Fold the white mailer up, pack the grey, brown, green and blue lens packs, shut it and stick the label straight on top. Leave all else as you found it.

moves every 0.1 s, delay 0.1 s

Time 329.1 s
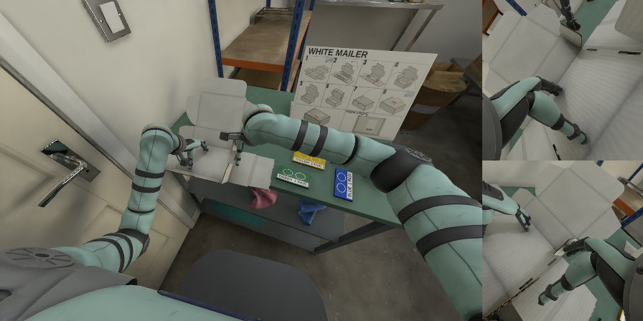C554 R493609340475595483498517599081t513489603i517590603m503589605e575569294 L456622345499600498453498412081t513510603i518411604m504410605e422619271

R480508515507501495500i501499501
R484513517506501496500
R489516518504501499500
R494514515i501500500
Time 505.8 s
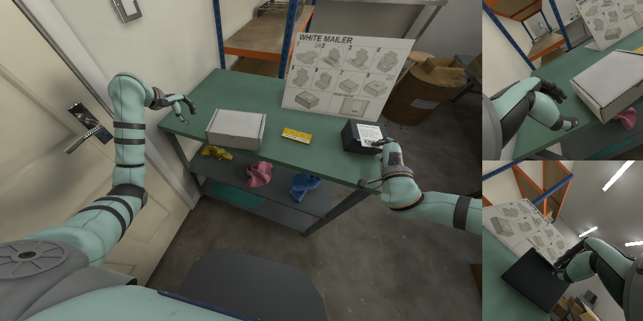C555 R609606341519557580514418555002t513530605i518544606m503545605e631553246 L450595370535594498473508404040t513487604i518435605m504434606e419603294

Rt501510496
Ri500494497
Ri500495498m501495498
hold
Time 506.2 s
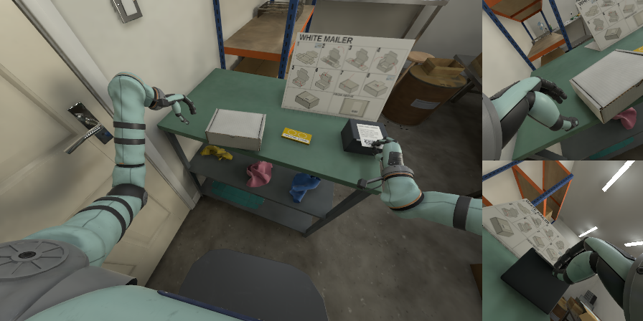C555 R609605341519557580514418555000t513530604i517542604m503544605e631553246 L450595370535594498473508404040t513487604i518435605m504434606e419603294

hold
hold
hold
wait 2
R500495499
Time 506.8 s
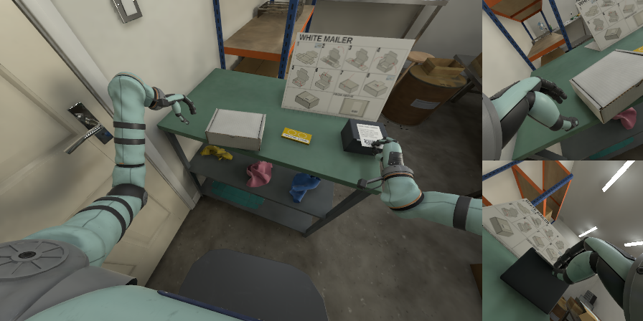C555 R609605341519557580514418555000t513531604i518542605m504544605e631553246 L450595370535594498473508404040t513487604i518435605m504434606e419603294

R500490499
R500480499
R499472499
R499465498e502479492
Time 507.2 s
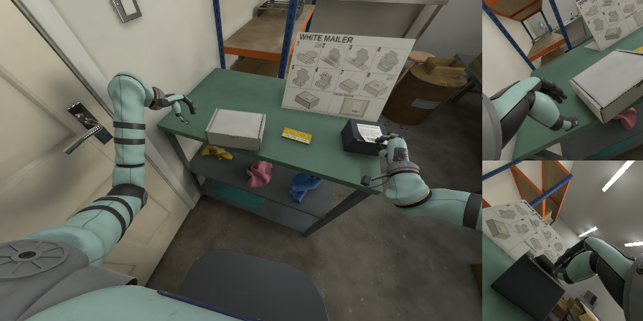C555 R609600341519557580514418556000t514533603i518542604m504542605e631551244 L450595370535594498473508404040t513487604i518435605m504434606e419603293

R498462498e502477491
R493463501e500480496
R485467504e499486501
R470479508500499501500
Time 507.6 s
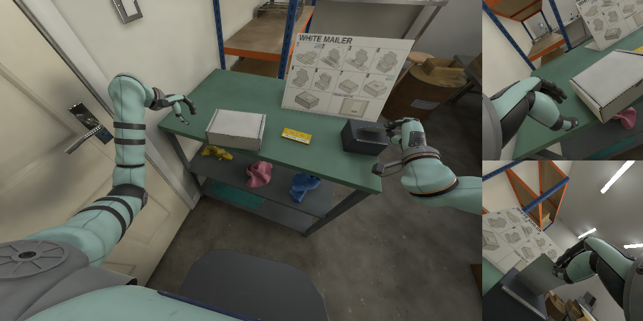C555 R607584342519557580514418555000t514533603i518542604m504542605e632542241 L450595370535594498473508404040t513487604i518435605m504434606e419603294

R456493511
R451498512501500501500
R451499512501500502500e485516538
R451499511501499502500e481515538
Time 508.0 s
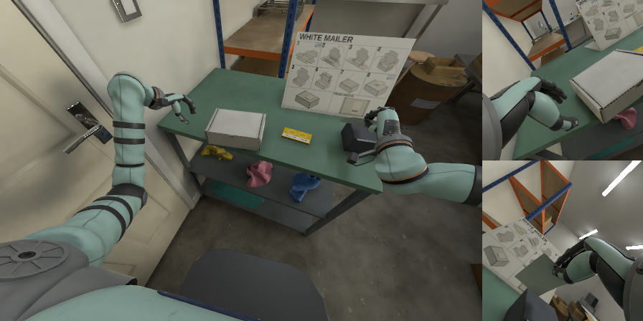C555 R588581346517557580515418555000t514533603i518542604m504542605e629544250 L450594370535594498473508404040t513487604i518435605m504434606e419603294

R451499511501499502500e479516537
R451500511e475519537
R451500512500499501500e472519536
R451499512501499502500e470518533
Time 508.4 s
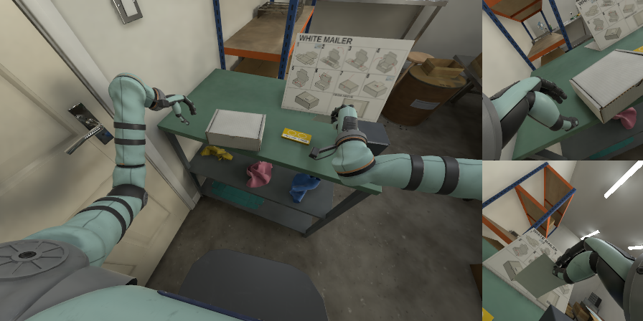C555 R566582352515557580517418555000t514533603i518542604m504542605e619552267 L450595370535594498473508404040t513487604i518435605m504434606e420603294

R451499511501499502500e466518531
R451498511501499502500e464516529
R452499511e462515527
R452499511500499502500e460513524
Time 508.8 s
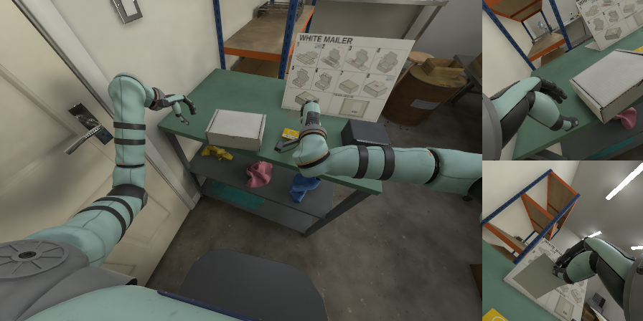C555 R544582358513557581519418554000t514533603i518542604m504542605e604560281 L450595370535594498473508404040t513487604i518435605m504434606e420603293

R452498511e458510521
R452499511501499502500e456508518
R452499511t499506498m500496498e454506516
R452499511501499502500e453504513
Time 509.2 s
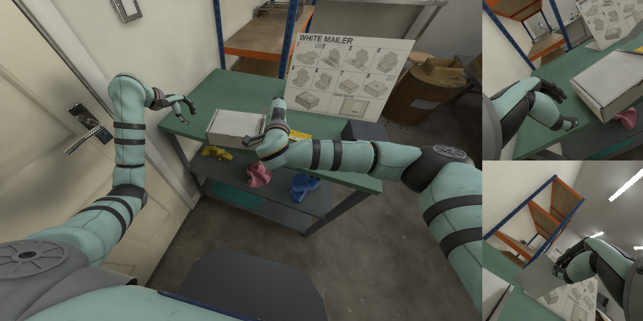C555 R522583363511557581521419554000t514533603i518542604m504542605e586565290 L450595370535594498473508404040t513487604i518435605m504434606e420603293

R452499511501499502500e453502510
R453499511501499502500e451499507
R456498510501499502500e454497504
R474498505
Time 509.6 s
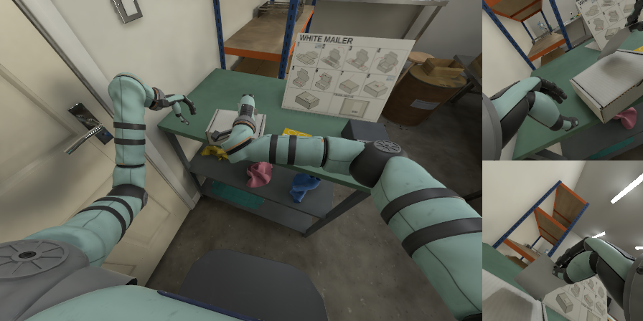C555 R501583369510557582522419554000t513533603i518542604m504541604e564566295 L451595370535594498473508404040t513487604i518435605m504434606e420603293

R493498501
hold
hold
hold
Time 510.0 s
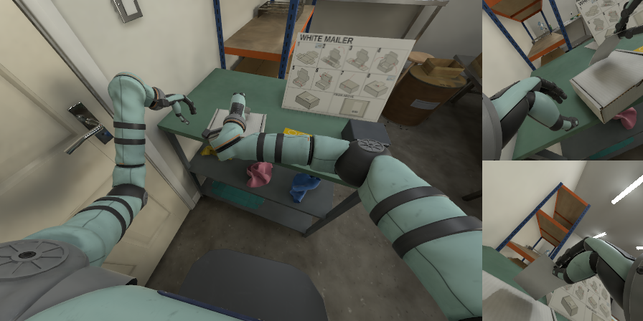C555 R496583370509556582523419554000t513533603i518542604m504541604e557566295 L451595370535594498473508404040t513487604i518435605m504434606e420603293

hold
R501498498
hold
hold
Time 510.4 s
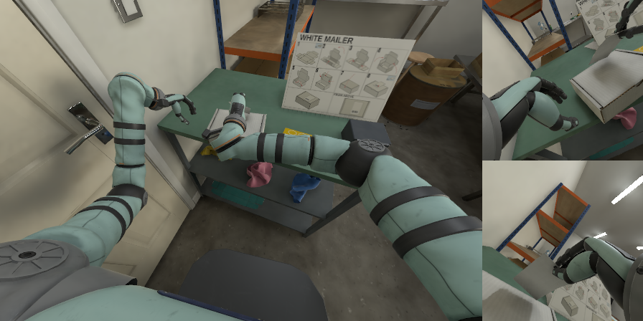C555 R496583370508556582522419554000t513533603i518542604m504541604e557566295 L451595370535594498473508404040t513487604i518435605m504434606e420603293

hold
hold
R502498501499499495500
R502499503498498490500
R502499504497498489500
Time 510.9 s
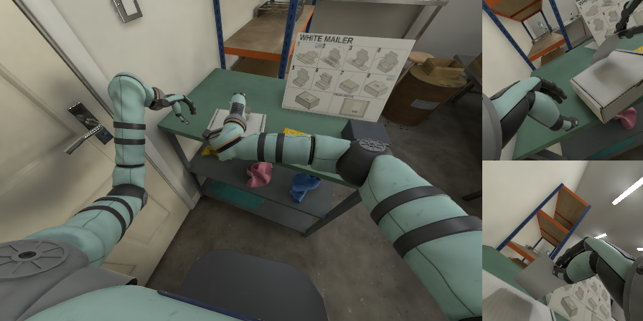C555 R497583370510557582520418554000t513533603i518542604m504541604e557565295 L451595370535594498473508404040t513487604i518435605m504434606e420603293

R502498503497498490500
R502498501499499494500
hold
hold
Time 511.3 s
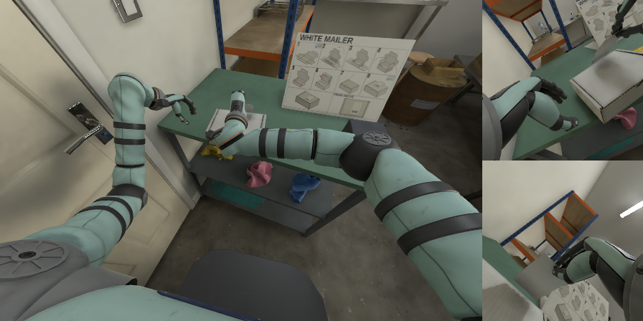C555 R497583372516557580507418557000t513533603i518542604m504541604e557562296 L451595370535594498473508404040t513487604i518435605m504434606e420603293

hold
hold
R501503498 L510497505502511502500
R501508498 L519496511505521505500
R500509496e497503499 L522495514506524506500
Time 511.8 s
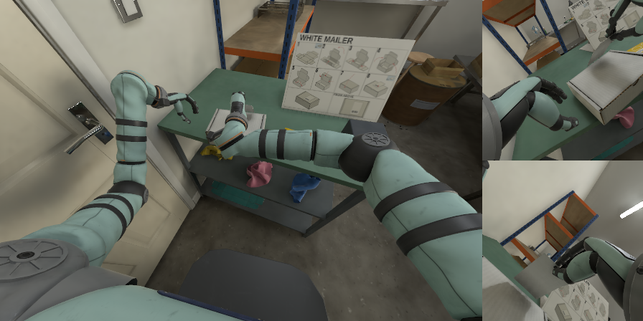C555 R497584372516557580507418557000t513533603i518542604m504541604e557562296 L453595372532595496462509408040t513487604i518435605m504434606e421602295

R499509493 L522495514506525506500
R499510489 L522495513506525506500
R499512487 L522495512506525505500
R499513488 L522495512506525505500e522475521
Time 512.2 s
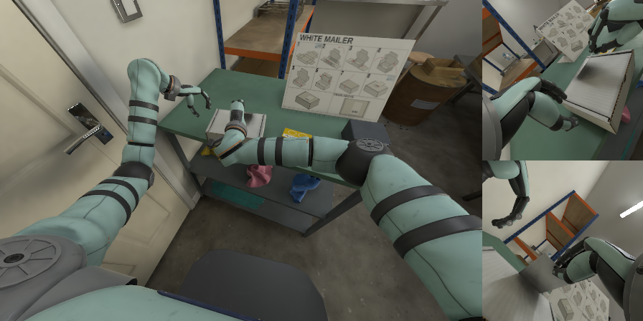C555 R497590369516557580507418557000t513533603i518542604m504541604e557565295 L463594378521598494429511431040t513487604i518435605m504434606e426593304

R499514490 L522495513506524506500
R499515491 L522495513506524506500
R499516492 L521495513506524506500
R499516493e496507498 L522495512506524506500
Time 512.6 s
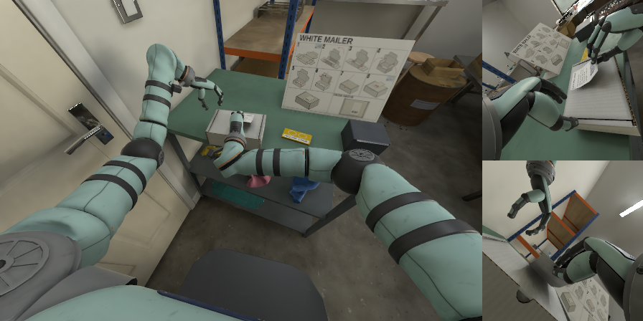C555 R496597365516557580507418557000t513533603i518542604m504541604e556571293 L472593385511599496407509464040t513487604i518435605m504434606e435581313

R500515494 L520495511506523505500
R501508496 L512496505504514503500
R501501497499500500500
hold
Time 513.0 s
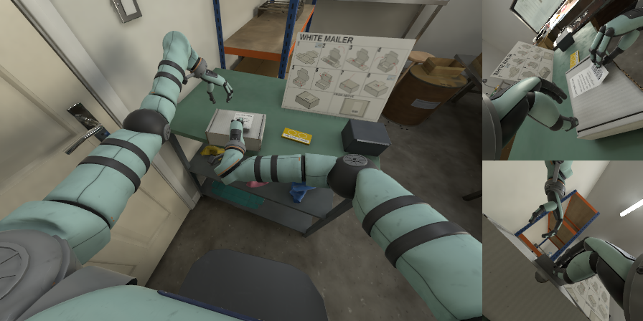C555 R495603363516557580507418557000t513533603i518542604m504541604e555574292 L478592390505600500401504490040t513487604i518435605m504434606e444564319

hold
hold
L501498498
hold
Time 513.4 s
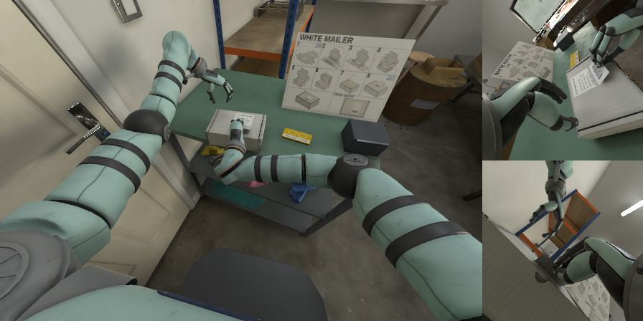C555 R495602363516558580507419558000t513533603i518542604m504541604e555574292 L478592390505600500401505490040t513487604i518435605m504434606e444564319

hold
hold
L518504493
L536510488
R502498499 L542513487
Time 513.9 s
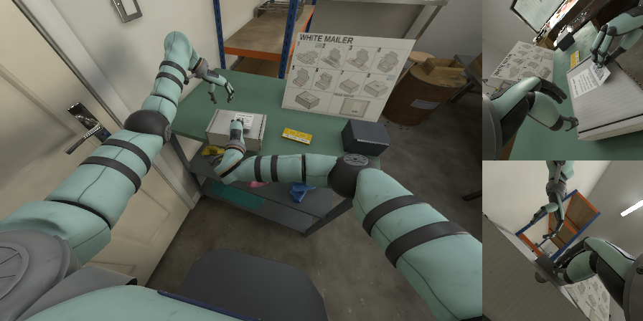C555 R495602363516558580506419558000t513533603i518542604m504541604e555574292 L481593389505600501401505490040t513487604i518435605m504434606e446565319

L540513488
L530515490
L519518493
L510518495
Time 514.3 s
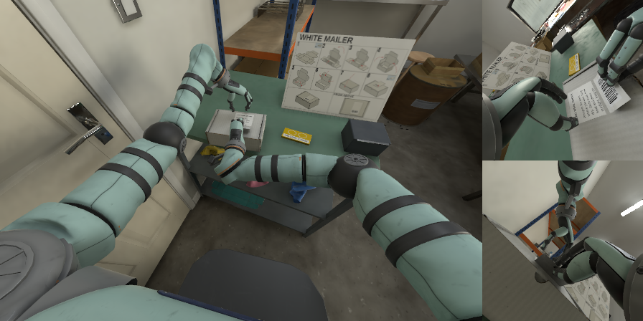C555 R495602363516558580507419558000t513533603i518542604m504541604e555574292 L497600385504600500401504490040t513487604i518435605m504434606e453572317

L503515497
L500508498
Rt501507498
L500507498
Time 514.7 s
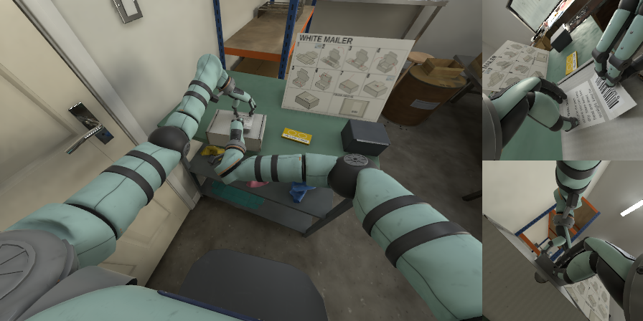C555 R496603364516558580507419558000t513532603i518542604m504541604e555574293 L500605385504600501401504490040t512487604i518435605m504434606e454573317

hold
Rt500505498i499497499
Rt500502500i500499500m500499500
Rt500499500i500501500m500501500 Lt501499501
Rt500498500m500501500
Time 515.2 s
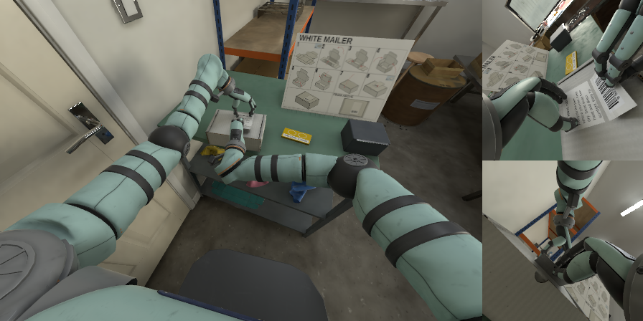C555 R496602364516558580507419558000t513532604i517542605m504541605e555574293 L500605385503600501401503490040t512487604i518435605m503434605e454573317

Rt500498500i500502500m500502500
Rt500497500i500503500m500503500
Rt500494500i500508500m500508500 Lt502499501
Rt499490500i500510500m500511500 Lm500501500
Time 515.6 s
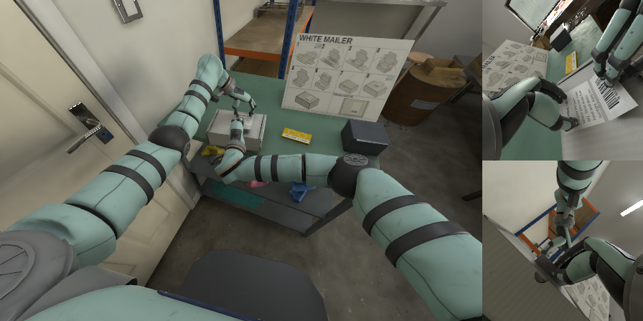C555 R496602364516558580507419558001t513530604i518544605m504543605e555574293 L500605385503600501401503490040t512487604i518435605m503434605e455573317

Rt499489500i500509501m500510501
Rt499491500i500506501
R501499498t499494500
R500498492501500502500t498495500 Lm500499500
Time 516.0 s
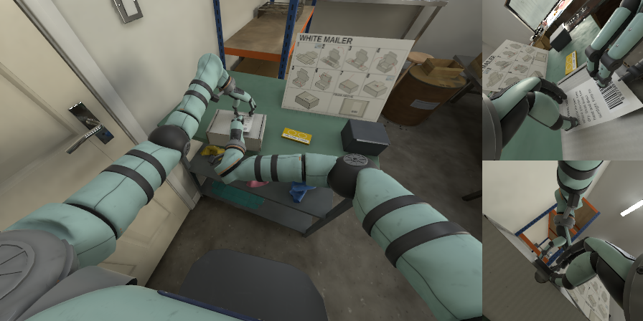C555 R496602364516558580507418558022t514520604i518554605m504554605e555574293 L500605385503600501401503490039t512487605i518435605m503435605e455573317

R499498485501500505500 Lt502500500
R499498482501500506500
R500497480501499506500t497496500
R506498479500498505500 Lt495499500
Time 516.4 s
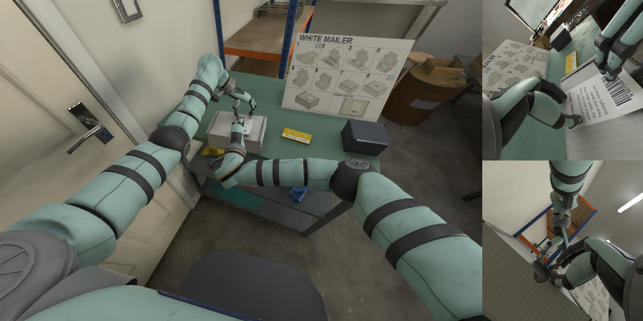C555 R495602359513557581511418556024t513519604i518555605m504555605e557577292 L500605385503600501401503489040t520487605i518435605m503434605e454573317

R514502482498496503500t499498501e525501498 Lt494500500
R530505487494490499500t500500501e545485501 Lt494500500
R543508491491486495500t501505501e558472501 Lt493500500
R538509500492489496500t501507500e544472500 Lt492500500
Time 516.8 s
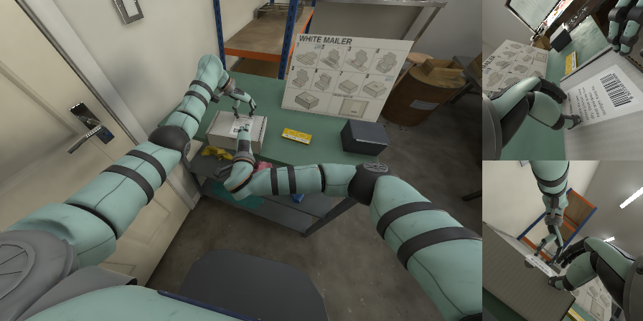C555 R502603352503561579509421560026t511516605i518555605m504555605e570577292 L500605385503600501401503489040t518487604i518435605m503434605e455573317

R524509509495494498500e523480499 L499507500500501499500t491500500
R510511508e507493499 Lt490499500
R502513503499499499500 Lt491499500
R500509501 Lt492500500
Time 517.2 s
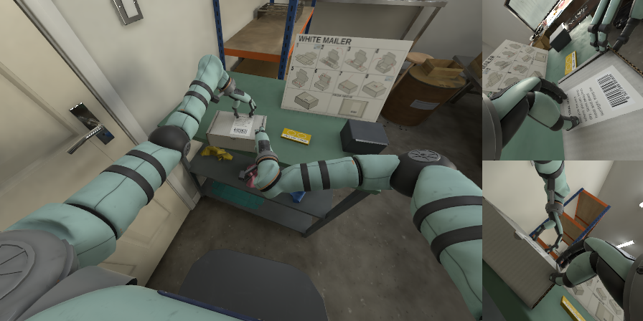C555 R512608353497566575499425566020t513522605i518555605m504555605e582569292 L500605385503600501401503490039t514487604i518435605m503434605e454573317

Rt500501500
R501503502 Lm501501499
Rm500496499 L499507501t493502500m501502499
hold
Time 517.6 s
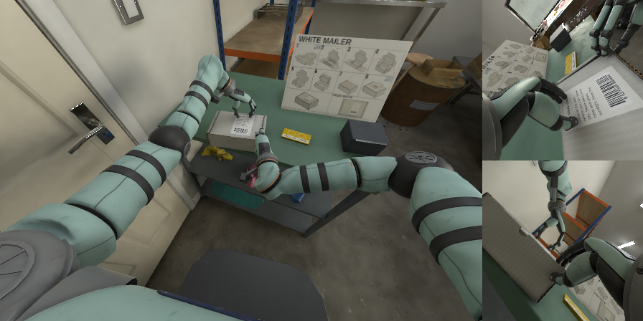C555 R513610353497566575498425566021t513523605i518555605m504558606e582570292 L500605386503600501401503490039t513486604i518435605m503433605e455573318

Rm500495499 Lm500501500
L498507500
Rm499494499 L497505494t493502500
Rm499493499 L496503489t493503500m500499500
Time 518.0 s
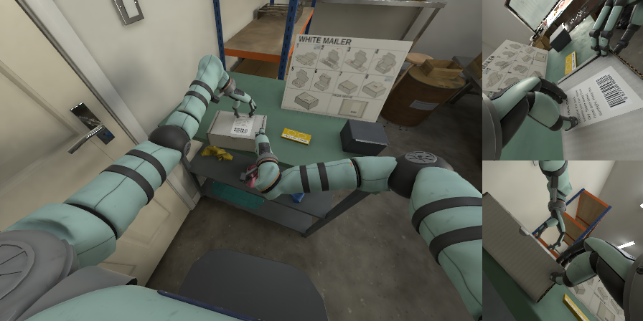C554 R513610353497566575498425566021t513523605i518555605m504559606e582570292 L500605386503600501401503490038t512486604i518435605m504435605e455573318

L495503486
Rm500493499 L495502484t499505501
Rm500493499 L496501484t502505501
Rm500492499 L496501484t503504501
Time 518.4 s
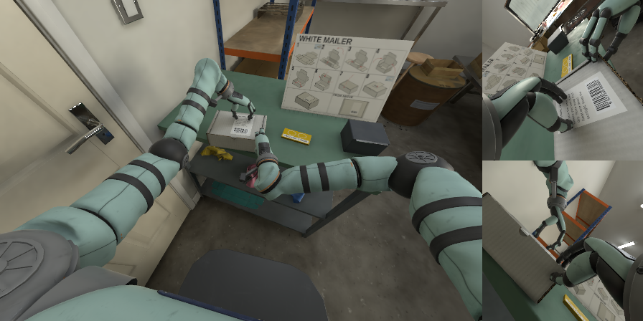C555 R513609352497566575498425566021t512523605i518555605m503558605e582569291 L499605379503600501401503490039t503486604i518435605m504434605e451582314

L496501484t505503501
L496501484t506502501
Rt500500499m501491498 L496501485t507500501
L497501485t508499500
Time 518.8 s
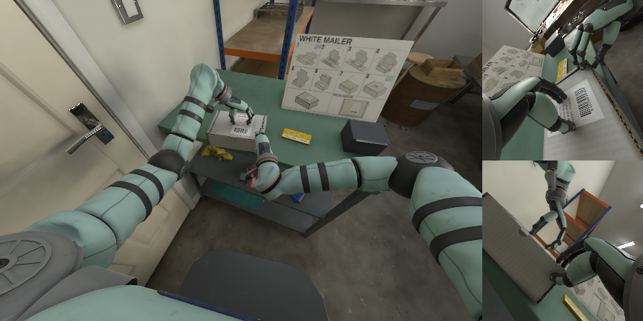C555 R513609352497566575498425566021t512523605i518555605m503557606e582569291 L497605372504600501401504490043t506490605i518435605m504434605e448589310

L497501485t509498500
Rm500491498 L496501486t509498500
Rt501501500 L492501492t508496500
L488501499t506496500
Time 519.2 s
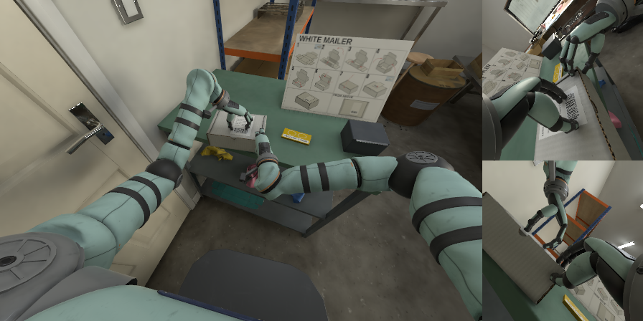C555 R513609352498566575498425566021t512522604i518555605m504557606e582569291 L496606366504600501401504490044t512491605i518435605m504434605e445594307

Rm500490497 L486501502t504497500
Rt500500501 L487501504t501500500
L493502510
L499502517t498504500
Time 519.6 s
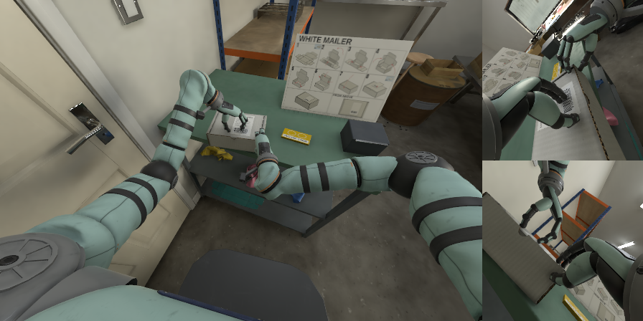C555 R513609353497566575498425566021t513523604i518555605m503557606e582569291 L490606367504600501401504490036t518483604i518435605m504434605e441595307

L503502520t497505500
Rm501489497 L504502520t493504501
Rm501489496 L503502520t492503501
Rt499501499 L503502520t491502501
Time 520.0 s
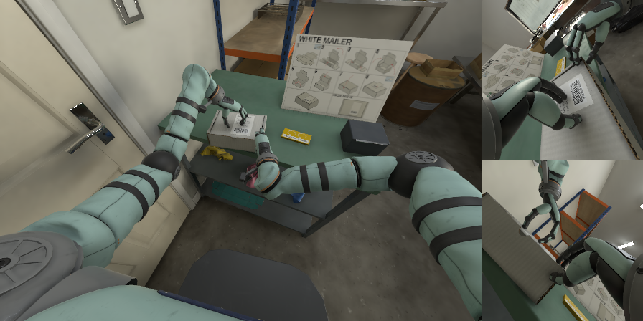C555 R513609353497566575498425566021t513523605i518555605m503557606e582569292 L491606375504600500401504490040t521487604i518435605m504434605e445588311

Rm500488496 L503503520t490501500
L503503520t492499500
L503503520t491498500
L503502519t490497500
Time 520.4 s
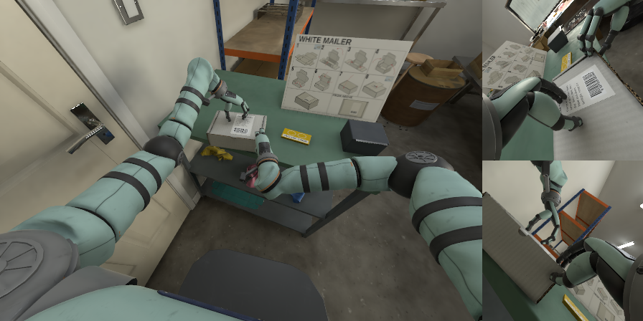C555 R513609353497566575498425566020t513523604i518555605m504557606e582570292 L493605383503600500401503490044t518491605i518435605m504434605e449578316

Rm500488495 L501503512t489496500
Rm500487495 L500503505t490495499
Lt491494499
Lt492494499
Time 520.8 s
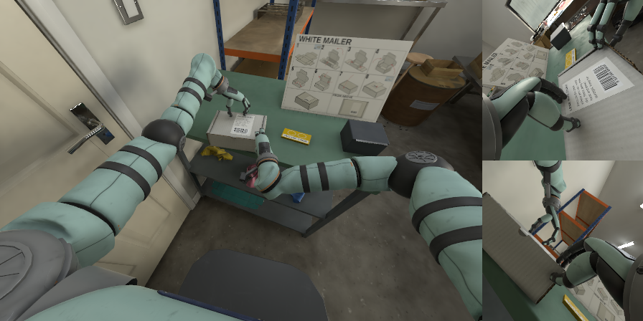C555 R513609353497566575498425566020t513523604i518555605m503557606e582569292 L494605388503600500401503490043t513490605i518435605m504434605e452569319

R500502499t500497501i500504500m500490496 L499499500500500499500t493499499i500495500m500496500
R499491492t500490501i500509500m500497497 L496481498500498499500t493501499i500494500m500495500
R498478484t500483500i500514500m500504497 L490461495501494498500t497503500
R501469480498500500500t500487500i500512500m500513501e511488500 L475462487502485497500t505504500
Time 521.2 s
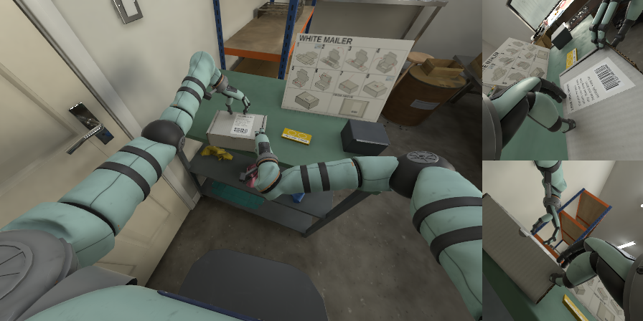C555 R512608351497567574498425567023t512520605i518559606m503553604e583569290 L493602387504600500401504488044t506488604i518431605m504431605e451570317

R506468480496499499500t500493499m500515502e515481499 L459474478502475497500t507503501
R513471484493498499500m500511502e522474496 L452484475502471496500
R522474488490497499500e529466492 L451487476502470496500
R527476489488496499500e532463488 L452489477501469496500
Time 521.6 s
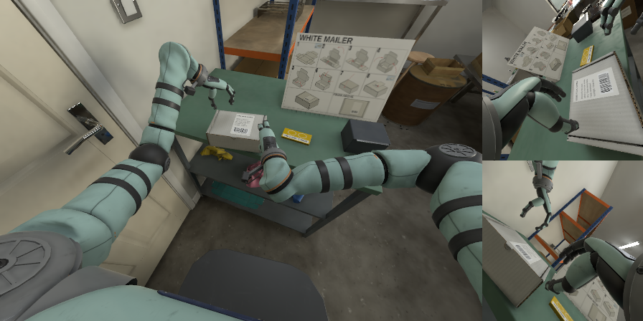C555 R515595343497571570496430571048t512508604i518570606m503567605e590562289 L478590380507600506410509457050t511491604i518429605m504429605e436587310

R528477490487496499500e530461485 L453490478501469496500
R528477490487496499500e529461481 L452489478501469496500
R525477490489497500500e526465479 L455489478501471496500
R515485493493498500500 L472492486501482498500
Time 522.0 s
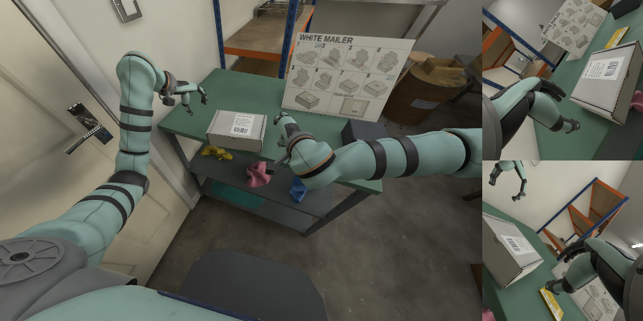C555 R527585338494583555490445583050t512508604i518571606m503570605e604544282 L457585370509599513441516421050t512492605i518429605m504429605e420597299

R505494497 L490497495
hold
hold
L500498499
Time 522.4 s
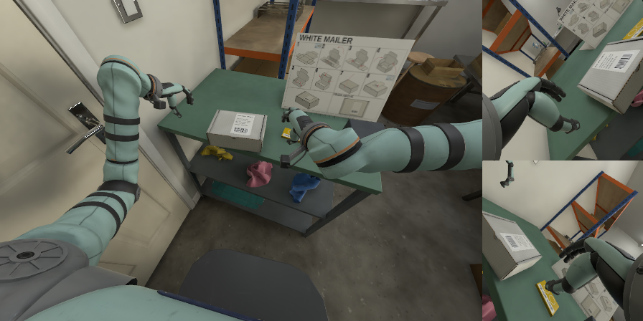C555 R531582337493586550488450586050t512508604i518571606m503570605e608539279 L450584367509598516455518413050t512492605i518429605m504429605e416599296

hold
R499498497
R499499497
hold
